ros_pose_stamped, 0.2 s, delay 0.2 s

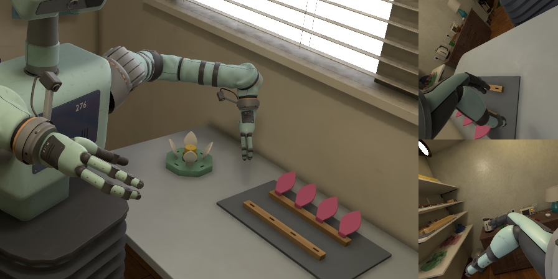R 441 -252 534, 67 64 -38, 73 -66 17, 81, tips 13 -10 103, 18 89 104, 3 90 105. L 223 578 153, 4 16 -99, -57 82 11, 63, tips 12 -2 104, 18 -77 106, 3 -77 106. Base. Camera 852 -786 937, -43 78 -46, 85 52 9
right_pose: {position: {x: 0.4413, y: -0.2524, z: 0.5342}, orientation: {x: -0.736, y: -0.382, z: -0.535, w: 0.159}}
right_gripper: {position: 0.0806}
right_thumb: {thumb_x: 0.0126, thumb_y: -0.0103, thumb_z: 0.1033}
right_index: {index_x: 0.0178, index_y: 0.0890, index_z: 0.1043}
right_middle: {middle_x: 0.0034, middle_y: 0.0896, middle_z: 0.1053}
left_pose: {position: {x: 0.2227, y: 0.5780, z: 0.1526}, orientation: {x: -0.295, y: 0.952, z: 0.070, w: 0.040}}
left_gripper: {position: 0.0628}
left_thumb: {thumb_x: 0.0124, thumb_y: -0.0016, thumb_z: 0.1041}
left_index: {index_x: 0.0175, index_y: -0.0772, index_z: 0.1056}
left_middle: {middle_x: 0.0031, middle_y: -0.0769, middle_z: 0.1057}
base: {forward: 0.0000, left: 0.0000, turn_left: 0.000}

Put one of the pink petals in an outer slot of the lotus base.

right_pose: {position: {x: 0.4416, y: -0.2527, z: 0.5339}, orientation: {x: -0.736, y: -0.382, z: -0.535, w: 0.160}}
left_pose: {position: {x: 0.3239, y: 0.6110, z: 0.1432}, orientation: {x: -0.539, y: 0.838, z: 0.055, w: 0.068}}
left_gripper: {position: 0.0629}
left_thumb: {thumb_x: 0.0124, thumb_y: -0.0014, thumb_z: 0.1041}
left_index: {index_x: 0.0175, index_y: -0.0769, index_z: 0.1055}
left_middle: {middle_x: 0.0031, middle_y: -0.0771, middle_z: 0.1057}
